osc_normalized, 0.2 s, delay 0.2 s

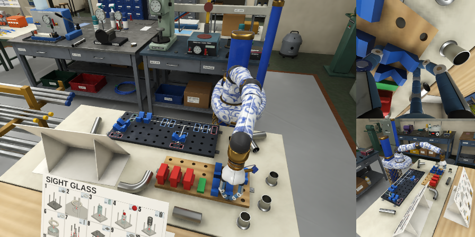R 747 36 46, 18 -1 -98, 98 1 18, 48, tips 0 -77 146, 8 6 147, -7 7 147. Base. Camera 1293 -19 818, -77 -21 -60, -26 97 -1

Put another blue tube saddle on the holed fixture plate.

[0.000, 0.001, 0.053, 0.000, 0.000, 0.000, 0.54, 0.000, 0.000, 0.000, 0.000, 0.000, 0.000, 0.000, 0.000, 0.000, 0.000, 0.000, 0.000]
